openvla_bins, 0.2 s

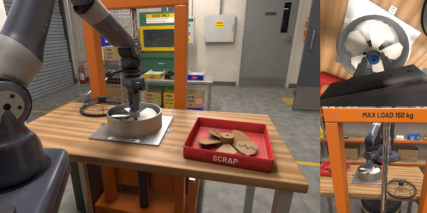R -104 -2 867, 3 94 33, -47 -28 84, 41. Base. Camera 373, -2 -95 -33

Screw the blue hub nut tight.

128 128 128 124 53 101 95 128 128 128
